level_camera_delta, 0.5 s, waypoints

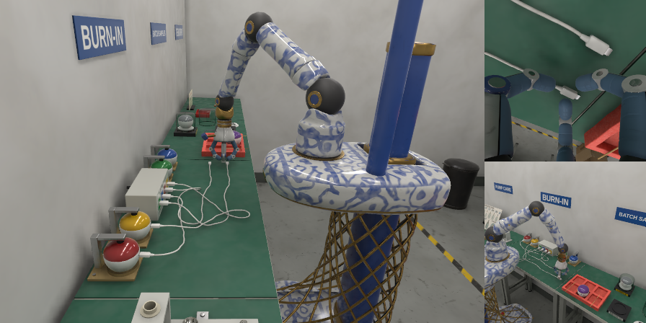R -58 516 1288, 1 100 -7, -3 7 100, 28, tips 0 -22 132, 20 11 133, -19 11 133. Base. Camera 535, 1 37 93, 100 -4 0

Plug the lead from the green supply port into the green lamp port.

R504504504501500500499t500500500i500500500m500500500 B500500500
